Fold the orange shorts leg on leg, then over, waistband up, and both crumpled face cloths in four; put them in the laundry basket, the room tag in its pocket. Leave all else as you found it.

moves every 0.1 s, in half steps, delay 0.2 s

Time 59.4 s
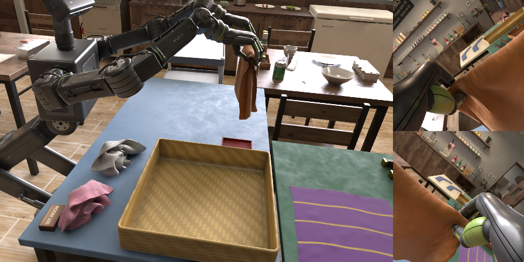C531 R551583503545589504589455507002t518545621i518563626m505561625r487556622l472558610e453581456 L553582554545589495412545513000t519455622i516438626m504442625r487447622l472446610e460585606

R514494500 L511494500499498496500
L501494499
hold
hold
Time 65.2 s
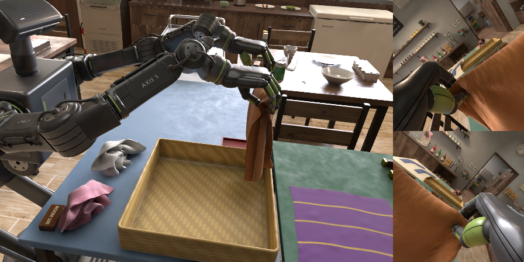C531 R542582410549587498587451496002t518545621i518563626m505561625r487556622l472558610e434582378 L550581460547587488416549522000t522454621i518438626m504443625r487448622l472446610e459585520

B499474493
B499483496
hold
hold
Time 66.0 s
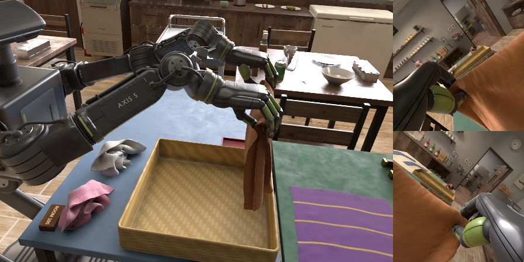C531 R538582392549587496587451494002t518545621i518563626m505561625r487556622l472558610e429582364 L547581442547587487416549524000t522454621i518438626m504443625r487448622l472446610e458585506

hold
hold
hold
hold
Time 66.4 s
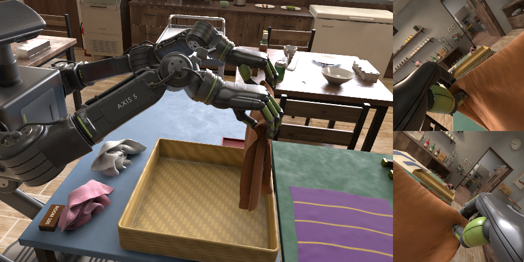C531 R538582391549587497587451494002t518545621i518563626m505561625r487556622l472558610e429582364 L547581441547587487416549525000t522454621i518438626m504443625r487448622l472446610e458585506

hold
hold
hold
hold
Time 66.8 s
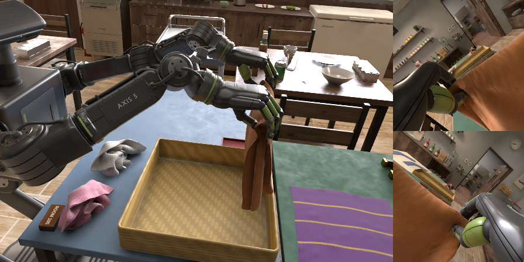C531 R538582391549587497587451494002t518545621i518563626m505561625r487556622l472558610e429582364 L547581441547587487416549524000t522454621i518438626m504443625r487448622l472446610e458585506

hold
hold
hold
hold
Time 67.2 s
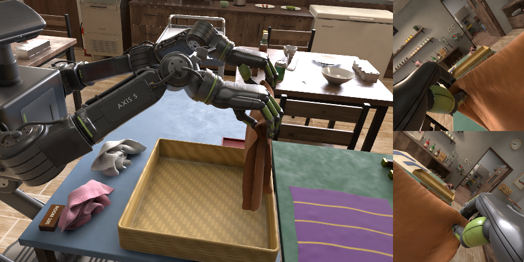C531 R538582391549587496587451494002t518545621i518563626m505561625r487556622l472558610e429582364 L547581441547587487416549524000t522454621i518438626m504443625r487448622l472446610e458585506

hold
hold
hold
hold
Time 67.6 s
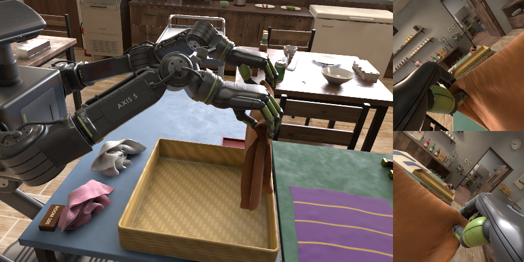C531 R538582391549587496587451494002t518545621i518563626m505561625r487556622l472558610e429582364 L547581441547587487416549524000t522454621i518438626m504443625r487448622l472446610e458585506

R497502503 L497502503
R497510503 L497510503
R497520506 L497522506
R497530508 L496530507
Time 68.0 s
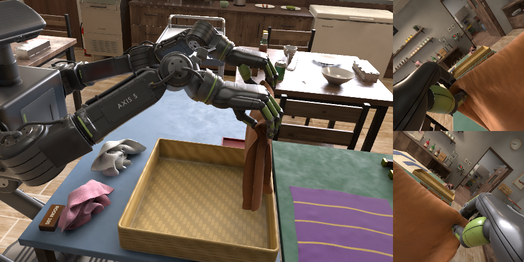C531 R538583391549587497587451494002t518545621i518563626m505561625r487556622l472558610e429583364 L547582441547587487416549524000t522454621i518438626m504443625r487448622l472446610e458586506

R497538508 L496538510499500499500
R494542508 L494542511
R494544508500500497500 L491544508
R493542507 L490540507
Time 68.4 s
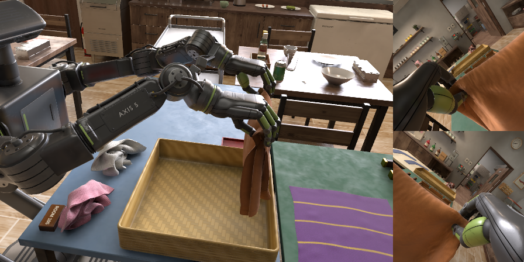C531 R537590393549587496587451494002t518545621i518563626m505561625r487556622l472558610e429587361 L547589443548587487417549524000t522454621i518438626m504443625r487448622l472446610e460592512

R490542507 L490540507
R489540506e496516487 L487542507499500499500
R483538506 L482540507
R476536507 L476538507e501520524
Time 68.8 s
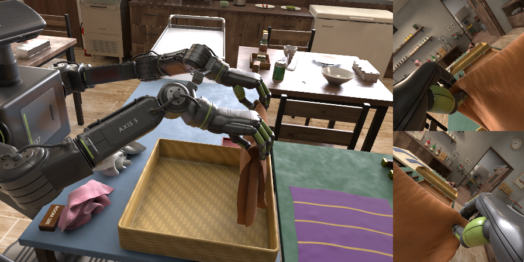C531 R536600394550587497586450494002t518545621i518563626m505561625r487556622l472558610e428592357 L545599444548587486417550524000t522454621i518438626m504443625r487448622l472446610e461598517

R470536507 L470534507e500516525
R467534507 L466532505
R465528507 L463528505
R460526508 L460526508
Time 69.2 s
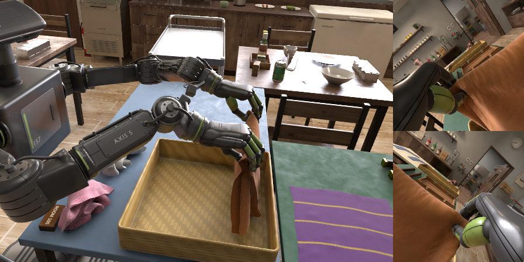C531 R531608395550586496586450494002t518545621i518563626m505561625r487556622l472558610e425595352 L540607445548586486417550524000t522454621i518438626m504443625r487448622l472446610e461603523

R458520508 L459522510
R458520508 L458522508
R459524507 L459522510
R462526510 L460524508
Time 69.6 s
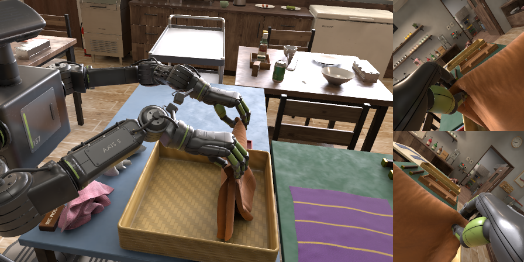C531 R523614396550586497586450494002t518545621i518563626m505561625r487556622l472558610e422599347 L532613446548586486417550524000t522454621i518438626m504443625r487448622l472446610e460607529

R466524508 L465522507
R470520507 L470520507e496506516
R479512504e492502491 L480514505
R486506503e494500494 L486506503
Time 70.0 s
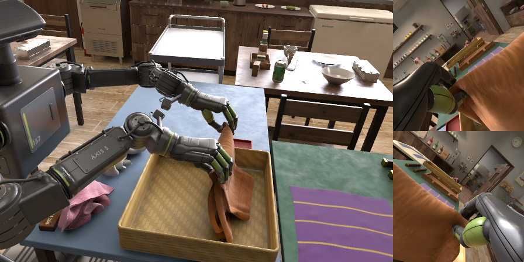C531 R516620398550586497586450494002t518545621i518563626m505561625r487556622l472558610e419602344 L525619448548586486417550524000t522454621i518438626m504443625r487448622l472446610e459610533

R493502501e497500497 L493502501
hold
R499496501
hold
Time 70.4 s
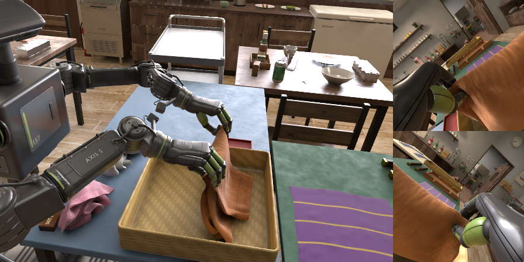C531 R513622398550587497586450494002t518545621i518563626m505561625r487556622l472558610e418602343 L522621448548587486417550524000t522454621i518438626m504443625r487448622l472446610e458610534

hold
hold
hold
L497496500
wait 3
